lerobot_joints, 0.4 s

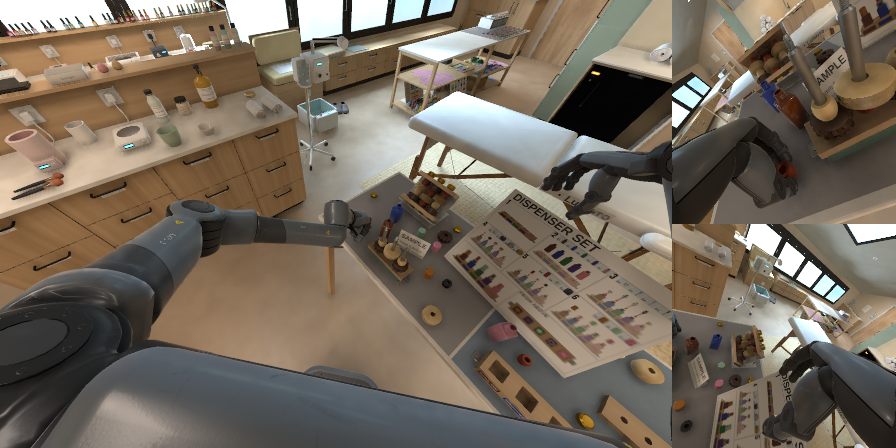R joints 11 53 16 123 56 -95 17, 520 -391 1246, 0 1 -100, 100 9 0, 62, tips 17 7 124, 27 85 125, 6 86 125, -16 86 121. L joints 55 33 -90 77 33 -29 54, 608 8 888, -1 -1 -100, -83 56 1, 21, tips 17 -27 123, 25 -64 125, 6 -66 124, -14 -60 120. Torso joints 831. Base. Camera 124 12 1578, 60 10 -79, 17 -99 0
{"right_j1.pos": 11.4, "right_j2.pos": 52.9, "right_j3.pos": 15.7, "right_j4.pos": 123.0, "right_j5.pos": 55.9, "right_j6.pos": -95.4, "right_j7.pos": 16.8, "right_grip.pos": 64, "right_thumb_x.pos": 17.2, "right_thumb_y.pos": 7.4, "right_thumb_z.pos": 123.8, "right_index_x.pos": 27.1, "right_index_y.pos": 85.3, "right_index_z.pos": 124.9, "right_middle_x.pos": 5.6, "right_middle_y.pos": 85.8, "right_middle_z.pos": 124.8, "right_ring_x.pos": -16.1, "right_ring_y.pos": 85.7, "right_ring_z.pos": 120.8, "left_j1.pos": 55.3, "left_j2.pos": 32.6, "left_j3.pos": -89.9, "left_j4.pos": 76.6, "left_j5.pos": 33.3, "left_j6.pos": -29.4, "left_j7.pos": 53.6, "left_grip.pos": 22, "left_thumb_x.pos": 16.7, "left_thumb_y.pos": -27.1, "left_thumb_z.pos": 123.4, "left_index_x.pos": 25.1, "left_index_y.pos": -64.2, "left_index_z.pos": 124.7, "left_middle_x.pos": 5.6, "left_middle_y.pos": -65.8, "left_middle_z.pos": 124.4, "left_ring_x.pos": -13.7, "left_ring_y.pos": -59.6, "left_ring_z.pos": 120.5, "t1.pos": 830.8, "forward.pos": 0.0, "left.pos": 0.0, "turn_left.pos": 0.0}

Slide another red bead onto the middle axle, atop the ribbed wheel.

{"right_j1.pos": 11.1, "right_j2.pos": 52.8, "right_j3.pos": 15.7, "right_j4.pos": 123.1, "right_j5.pos": 55.7, "right_j6.pos": -95.1, "right_j7.pos": 16.6, "right_grip.pos": 64, "right_thumb_x.pos": 17.3, "right_thumb_y.pos": 7.7, "right_thumb_z.pos": 123.7, "right_index_x.pos": 27.5, "right_index_y.pos": 84.8, "right_index_z.pos": 124.9, "right_middle_x.pos": 5.6, "right_middle_y.pos": 85.7, "right_middle_z.pos": 124.8, "right_ring_x.pos": -16.2, "right_ring_y.pos": 85.8, "right_ring_z.pos": 120.8, "left_j1.pos": 61.6, "left_j2.pos": 39.4, "left_j3.pos": -88.8, "left_j4.pos": 90.5, "left_j5.pos": 37.7, "left_j6.pos": -37.1, "left_j7.pos": 54.8, "left_grip.pos": 7, "left_thumb_x.pos": 17.7, "left_thumb_y.pos": -34.2, "left_thumb_z.pos": 121.3, "left_index_x.pos": 25.1, "left_index_y.pos": -60.0, "left_index_z.pos": 123.3, "left_middle_x.pos": 5.6, "left_middle_y.pos": -64.3, "left_middle_z.pos": 123.3, "left_ring_x.pos": -14.2, "left_ring_y.pos": -60.3, "left_ring_z.pos": 120.5, "t1.pos": 832.8, "forward.pos": 0.0, "left.pos": 0.0, "turn_left.pos": 0.0}
